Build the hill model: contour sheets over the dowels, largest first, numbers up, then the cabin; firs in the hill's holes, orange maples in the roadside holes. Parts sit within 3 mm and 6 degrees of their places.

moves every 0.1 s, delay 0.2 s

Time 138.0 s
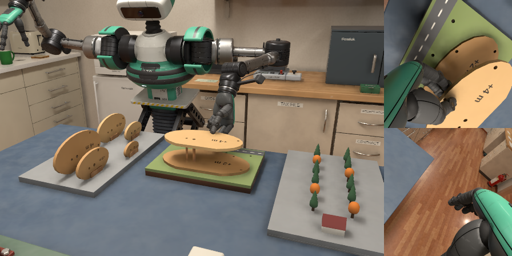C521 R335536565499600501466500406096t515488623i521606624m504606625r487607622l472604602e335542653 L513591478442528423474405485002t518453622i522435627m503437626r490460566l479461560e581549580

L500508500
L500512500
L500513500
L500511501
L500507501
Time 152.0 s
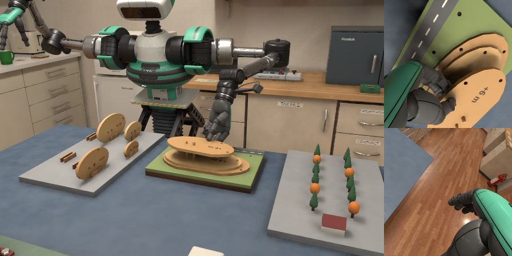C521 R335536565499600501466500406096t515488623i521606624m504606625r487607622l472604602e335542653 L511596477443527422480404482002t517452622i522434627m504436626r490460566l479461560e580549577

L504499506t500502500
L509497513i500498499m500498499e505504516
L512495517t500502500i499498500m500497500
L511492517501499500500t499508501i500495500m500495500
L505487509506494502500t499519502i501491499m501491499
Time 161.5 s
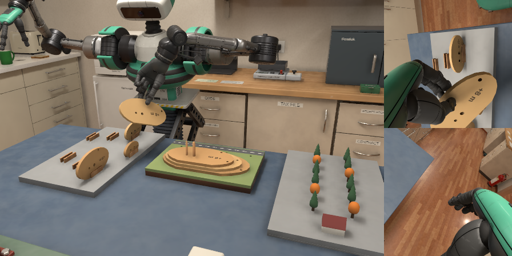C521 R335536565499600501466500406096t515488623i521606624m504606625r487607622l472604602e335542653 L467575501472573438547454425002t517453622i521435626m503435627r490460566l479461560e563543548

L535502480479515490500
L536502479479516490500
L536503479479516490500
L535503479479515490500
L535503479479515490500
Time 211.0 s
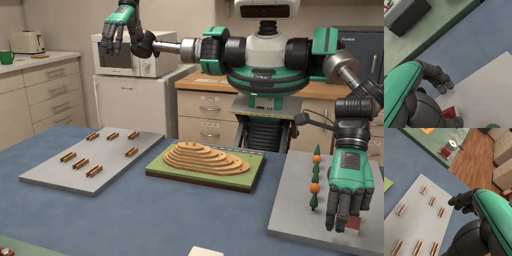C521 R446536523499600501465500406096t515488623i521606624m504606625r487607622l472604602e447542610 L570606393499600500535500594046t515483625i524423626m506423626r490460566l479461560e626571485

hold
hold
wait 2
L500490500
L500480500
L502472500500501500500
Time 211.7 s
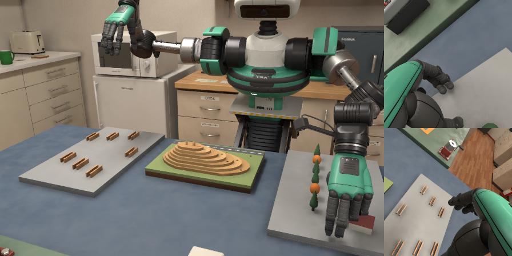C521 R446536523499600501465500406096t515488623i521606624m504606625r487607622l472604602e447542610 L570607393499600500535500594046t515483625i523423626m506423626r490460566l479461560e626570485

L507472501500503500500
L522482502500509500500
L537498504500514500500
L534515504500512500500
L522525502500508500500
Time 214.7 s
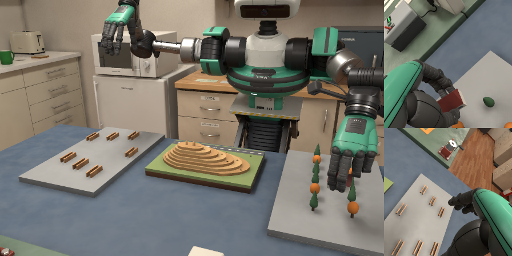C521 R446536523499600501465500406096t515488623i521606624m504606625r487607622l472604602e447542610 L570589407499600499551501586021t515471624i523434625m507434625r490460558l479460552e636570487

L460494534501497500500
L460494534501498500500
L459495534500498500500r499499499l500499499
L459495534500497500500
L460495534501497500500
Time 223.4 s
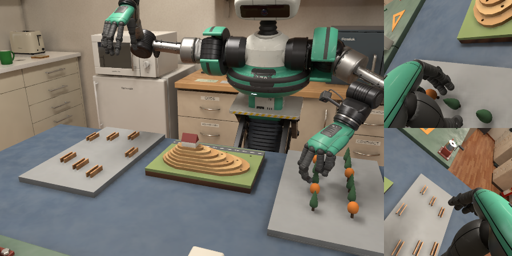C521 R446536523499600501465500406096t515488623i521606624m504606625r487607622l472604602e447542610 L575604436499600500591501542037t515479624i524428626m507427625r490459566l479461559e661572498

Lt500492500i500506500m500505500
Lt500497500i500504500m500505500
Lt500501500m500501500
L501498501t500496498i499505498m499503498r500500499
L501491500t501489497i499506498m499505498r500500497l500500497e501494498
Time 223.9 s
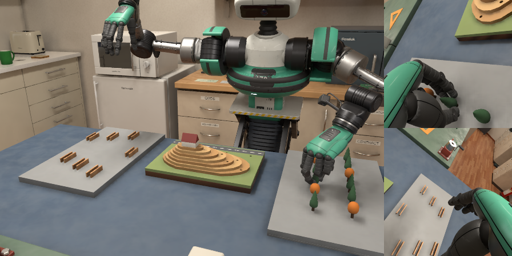C521 R446536523499600501465500406096t515488623i521606624m504606625r487607622l472604602e447542610 L575606436500600500591500542012t515468625i524441626m507440626r490459566l479461559e661573498

L499483500t501486495i499507497m499506497l501500497
L491477504500497500500i499506498m500505498r500500497
L480476508500493500500t501490497r500500497l501499498
L468482512500487500500m500506498l501500498
L458490515500483500500r500500497l500500498
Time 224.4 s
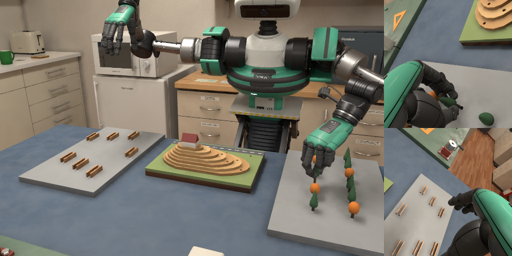C521 R446536523499600501465500406096t515488623i521606624m504606625r487607622l472604602e447542610 L573599437499600500590501545008t515466623i524443625m506441625r490459562l479461556e659570496

L454493517500482500500t501489497r500500497l500500498
L453493517500482500500t501488496i499506498m500507497l500500498
L453493517500481500500r500499497l500499498
L454494518500481500500l500499498
L456497517499483501500e457498491
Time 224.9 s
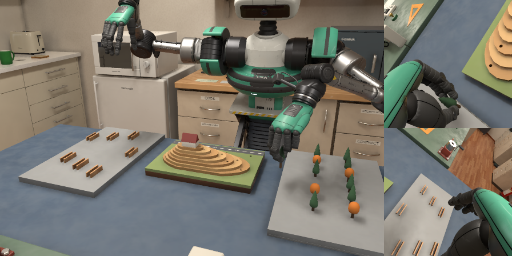C521 R446536523499600501465500406096t515488623i521606624m504606625r487607622l472604602e447542610 L549593446500600501571500570008t515466624i524444625m506441625r490459559l479460553e641572488

L461501515499485501500e461498494
L477508509500491500500r499499499l500499499
L493514503
L500511500500499500500
L501505500
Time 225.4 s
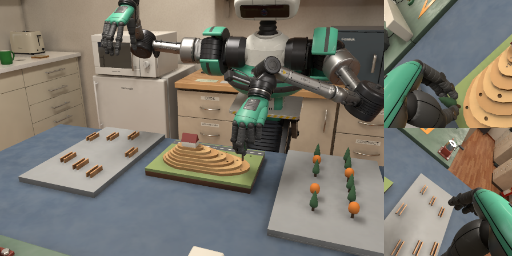C521 R446536523499600501465500406096t515488623i521606624m504606625r487607622l472604602e447542610 L531595453499600501551500586008t515466624i524444625m506441625r490458556l478459551e625573486

hold
hold
hold
hold
L500501500499500501500
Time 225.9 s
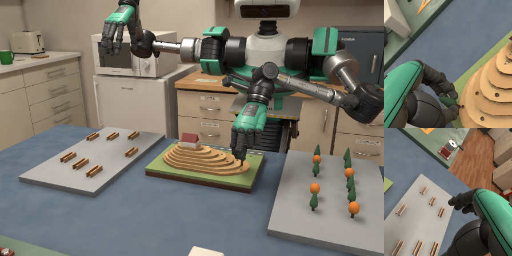C521 R446536523499600501465500406096t515488623i521606624m504606625r487607622l472604602e447542610 L531597453499600500551500586008t515466624i524444625m506441625r490458556l478458551e625573486

L500503501
L500505501498501501500
L500505500
L500504500
L500504500
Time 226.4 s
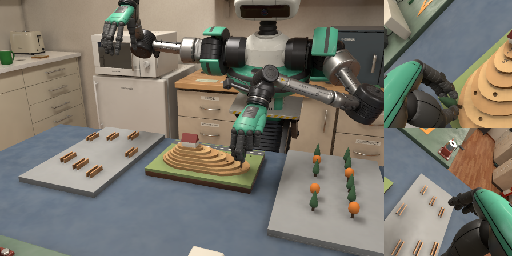C521 R446536523499600501465500406096t515488623i521606624m504606625r487607622l472604602e447542610 L531599453498600498552503586008t515466624i524444625m506441625r490458556l478458551e627575487

L500504500
L500504500
L500504500
L500503500
L500502500
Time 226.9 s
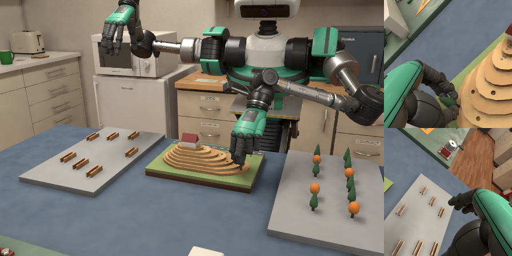C521 R446536523499600501465500406096t515488623i521606624m504606625r487607622l472604602e447542610 L531601453498600498552503586008t515466624i524444625m506441625r490458556l478458551e627576487

hold
hold
Lt500490497i498505498m500506497r500499500
Lt500496499i499502499m500503499
Lt500501500i500499500m500499500r500501500
Lt500501500r500501500
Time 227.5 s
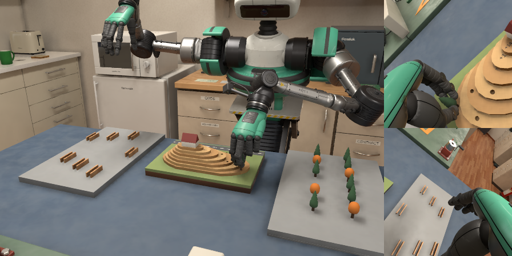C521 R446536523499600501465500406096t515488623i521606624m504606625r487607622l472604602e447542610 L531602453498600498552503586008t515466624i524444625m506441625r490458556l478458551e627576487

Lt500501500i500498500m500498500
Lt500502500i500498500m500498500
Lt500504500i500495500m500495500l500500501
L501500500t500511500i500487500m500489500r500502503l500501501
Lt500513500i500485500m500487500r500501506l501502505
L500500500t500510500r500501505l500501503
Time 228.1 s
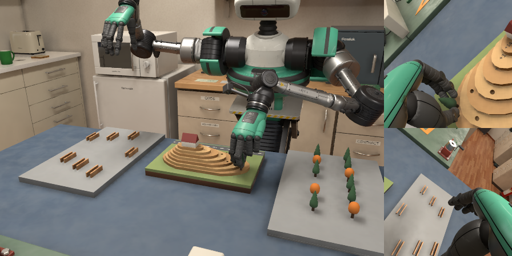C521 R446536523499600501465500406096t515488623i521606624m504606625r487607622l472604602e447542610 L531602453498600498552503586017t515470624i524439625m506436625r490458556l478459551e627576487

Ll501501506
Lr500500502
L500499500r500500502l501501504
L500492500r500500502l500500502
L501482500r500500502
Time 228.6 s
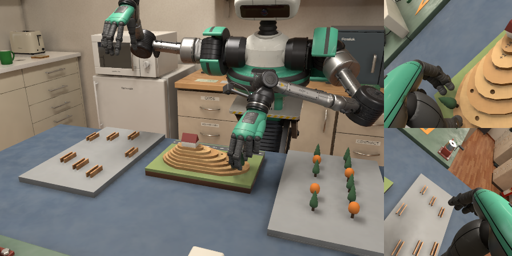C521 R446536523499600501465500406096t515488623i521606624m504606625r487607622l472604602e447542610 L531602453498600498552503586041t515482624i524425625m506425625r490460562l479461558e627576487

L506476500500502500500r500500502
L513475499500506500500r500500502
L523484498500512500500
L532495498500517500500e538495505
L538501498501518499500
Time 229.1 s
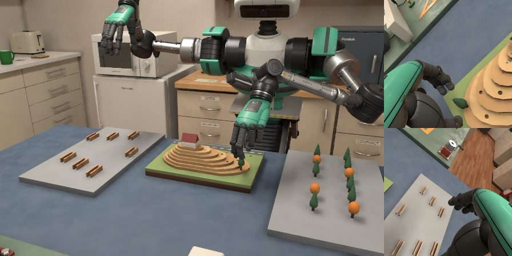C521 R446536523499600501465500406096t515488623i521606624m504606625r487607622l472604602e447542610 L534592452498600498557503582042t515482624i524425625m506425625r490460565l478461559e632572486

L539502497501519499500
L537503497501519500500
L537502497501519500500
L538503498501519500500
L538503498500519500500
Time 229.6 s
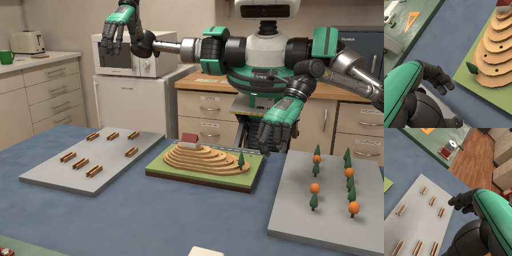C521 R446536523499600501465500406096t515488623i521606624m504606625r487607622l472604602e447542610 L555592451498600499582502558042t515482624i524425625m506425625r490460566l478461559e654570493

L538502497500519499500
L537503497501519499500
L532510497501516499500
L524518498501513499500
L514522499501508500500
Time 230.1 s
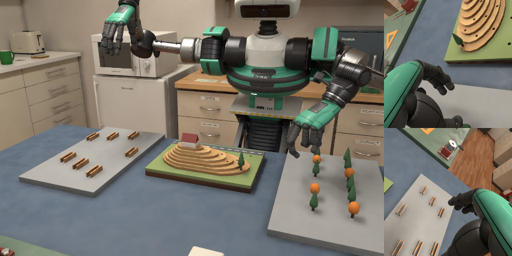C521 R446536523499600501465500406096t515488623i521606624m504606625r487607622l472604602e447542610 L575594449498600499597502526042t515482624i524425625m506425625r490460566l478461559e667568500

L505522499
L501514500
hold
hold
L500502500499500499500t500499500i500501500m500502500
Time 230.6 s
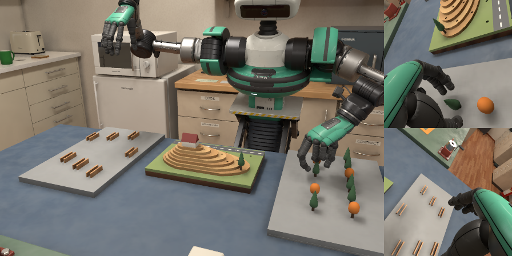C521 R446536523499600501465500406096t515488623i521606624m504606625r487607622l472604602e447542610 L580604449499600500599501516042t515482624i524425625m506425625r490460566l478461559e668570503

L500505500t500494500i500507500m500507500
L501506501t500489500i500511500m500512500
L501505500500499499500t500489500i500511500m500512500
Lt500490500i499511500m500511500
Lt500492500i499505500m500505500
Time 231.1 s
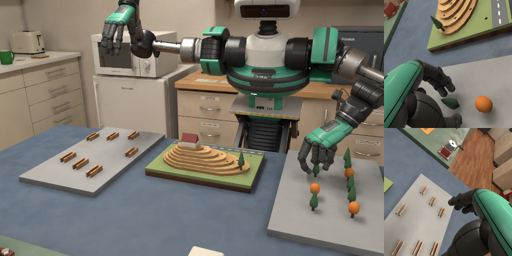C521 R446536523499600501465500406096t515488623i521606624m504606625r487607622l472604602e447542610 L580606449500600500599500517027t515475624i524433625m506433625r490460566l478461559e669570503

Lt500498500i500504500m500504500
L500498501t500502500i500501500m500501500
L500491501t500497499i500503499m500504499r500500499
L499483501500501500500t501491497i499505498m500505497r500500497l501500497
L491478504500504500500t501487496i499506498m500506497
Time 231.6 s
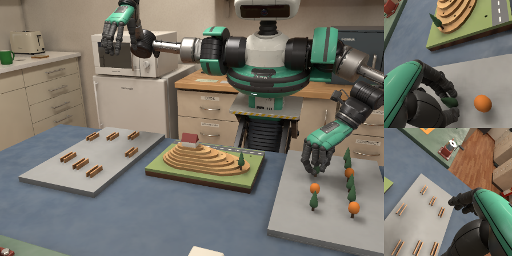C521 R446536523499600501465500406096t515488623i521606624m504606625r487607622l472604602e447542610 L580606449500600500599500517014t515469624i524440625m506441626r490460566l478461559e668570503

L481477509500507500500r500500497e487497488
L467482515500512500500t501488497i499507498m499506498r500500497l501500498e478500483
L456490520500516500500l501499498
L451494522501518500500r500500497l500500498
L451494522501518501500r500500497l500500498
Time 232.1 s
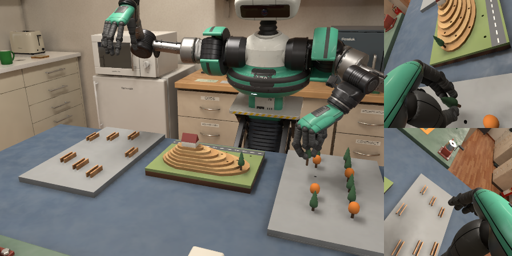C521 R446536523499600501465500406096t515488623i521606624m504606625r487607622l472604602e447542610 L570595454500600499600500503009t515466624i524442625m506442625r490460562l479461556e659570495

L452494523500518501500
L452494523500518501500r500499497l500499498
L452494522500518500500
L452494522500518500500
L452494523500518501500r500499499l500499499e451492493
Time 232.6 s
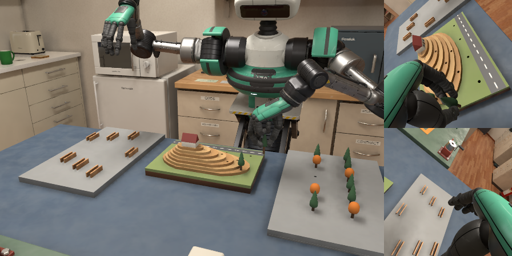C521 R446536523499600501465500406096t515488623i521606624m504606625r487607622l472604602e447542610 L543592466500600500595501469009t515466624i524442625m505443625r490460558l479460553e634572487

L452494523500518501500
L455497521500517501500
L461502519500515501500t500489497r499498499l500499499
L476508511499508501500
L492513504
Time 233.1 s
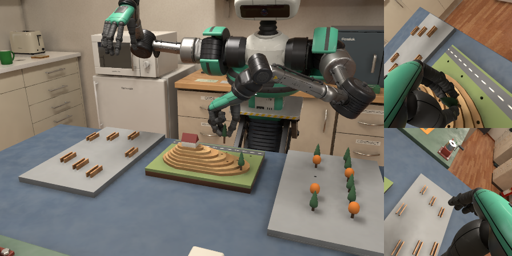C521 R446536523499600501465500406096t515488623i521606624m504606625r487607622l472604602e447542610 L517590478500600501579501439009t515466624i524442625m505443625r490459557l478459551e607568486

L501511500500500501500
L502505499
hold
hold
hold
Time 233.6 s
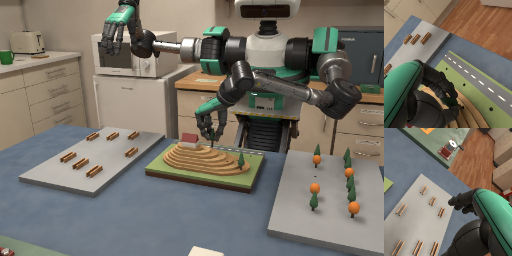C521 R446536523499600501465500406096t515488623i521606624m504606625r487607622l472604602e447542610 L513595480499600500576501435009t515466624i524442625m505443625r490457556l478458551e606570487

hold
L500500500
L499502500501500498500
L499504500501500496500
L499504500501500497500
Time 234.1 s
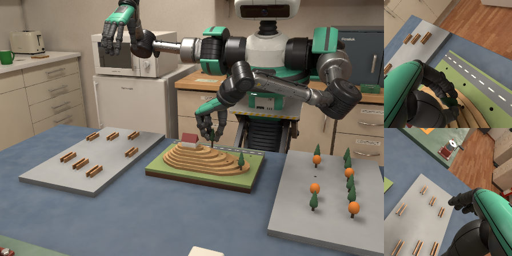C521 R446536523499600501465500406096t515488623i521606624m504606625r487607622l472604602e447542610 L513595480500600501576501435009t515466624i524442625m505443625r490457556l478458551e605570487

L499504500
L500504500
L501504500
L501504500
L500504500
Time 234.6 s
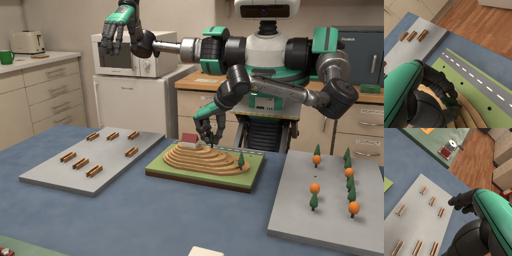C521 R446536523499600501465500406096t515488623i521606624m504606625r487607622l472604602e447542610 L513598480503600502576499435009t515466624i524442625m505443625r490457556l478458551e604570487

L500503500
L500502501
hold
L500500500
hold
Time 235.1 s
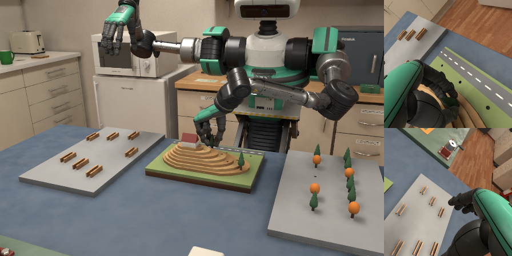C521 R446536523499600501465500406096t515488623i521606624m504606625r487607622l472604602e447542610 L513599480503600502576499435009t515466624i524442625m505443625r490457556l478458551e604571488

hold
Lt500491497i498506498m500504498
Lt500497499i499502499m500501499
Lt500501500i500499500m500499500
Lt500501500m500499500
Lt500502500i500498500m500498500
Lt500502500i500498500m500498500
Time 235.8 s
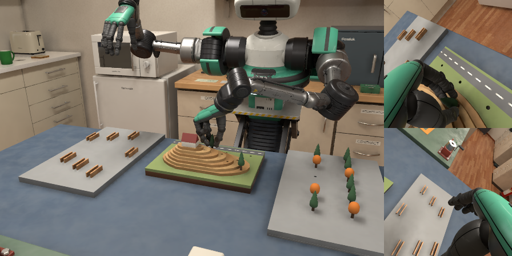C521 R446536523499600501465500406096t515488623i521606624m504606625r487607622l472604602e447542610 L513599480503600502576499435012t515468624i524441625m505442625r490457556l478458551e604571488

Lt500505500i500494500m500493500r500500501l500501501
Lt500510500i500489500m500488500r500502504l501502503
Lt500512500i500486500m501486500r500501503l501502506
Lt500509500r500502506l501501503
Lr500500504l501502503
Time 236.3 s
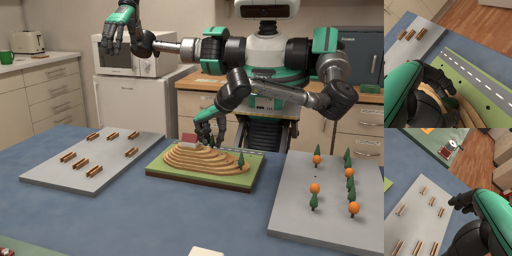C521 R446536523499600501465500406096t515488623i521606624m504606625r487607622l472604602e447542610 L513599480503600502576499435032t515477624i524430625m506430625r490459559l478460554e604571488

Lr500500504l501502503
L500499500r500500503
L500491500l500500502
L501482500r500500502
L507476500r500500502l500499501
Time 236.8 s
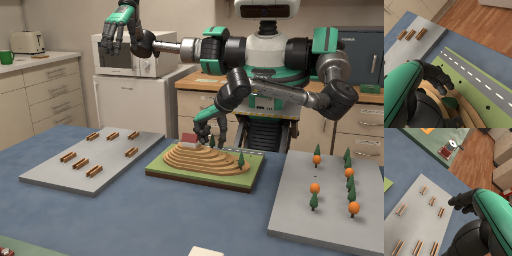C521 R446536523499600501465500406096t515488623i521606624m504606625r487607622l472604602e447542610 L513598480503600502576499435042t515482624i524425625m506425625r490459564l479462558e604570487

L516475499
L532483498r500501501e528497493
L547494496e543504495
L554501496500500500500e549509499
L554502496500501501500e550508502
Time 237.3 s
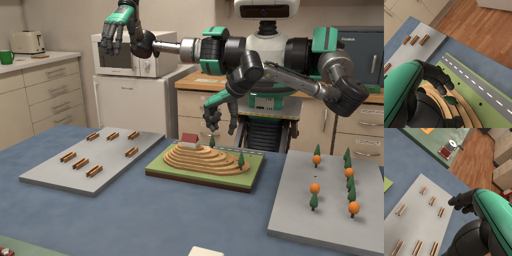C521 R446536523499600501465500406096t515488623i521606624m504606625r487607622l472604602e447542610 L526589479502600501576499435042t515482624i524425625m506425625r490460566l479461559e615569485

L554502497
L554501497500500500500
L554501496
L554502496
L554502496501500500500
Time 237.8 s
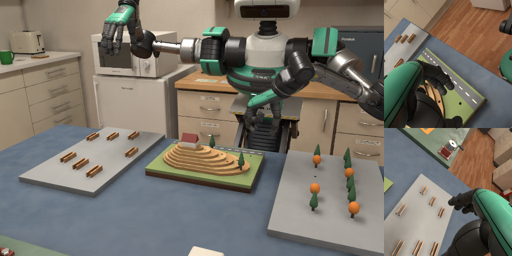C521 R446536523499600501465500406096t515488623i521606624m504606625r487607622l472604602e447542610 L555589477500600500576500435042t515482624i524425625m506425625r490460566l479461559e642572488

L554501496
L554502497500501500500
L552506497500501500500e541488525
L538519497e531491522
L521531498
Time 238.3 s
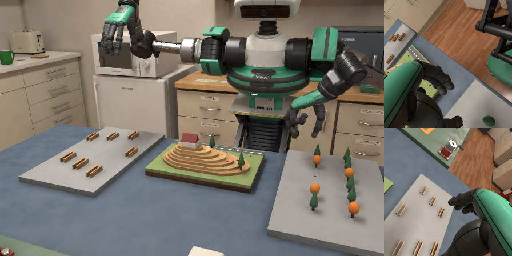C521 R446536523499600501465500406096t515488623i521606624m504606625r487607622l472604602e447542610 L584591475499600500576500435042t515482624i524425625m506425625r490460566l479461559e666569500

L509531499
L503523500500500500500
L500513500
hold
hold
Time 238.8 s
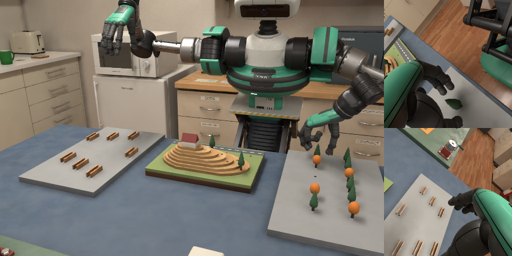C521 R446536523499600501465500406096t515488623i521606624m504606625r487607622l472604602e447542611 L590604474499600500576501435042t515482624i524425625m506425625r490460566l479461559e671569505

hold
L500502501t500498500i500502500m500502500
L500504501t500492500i500507500m500507500
L501505501t500488500i500511500m500511500
L501504500t500489500i500511500m500511500
Lt500490500i500511500m500511500
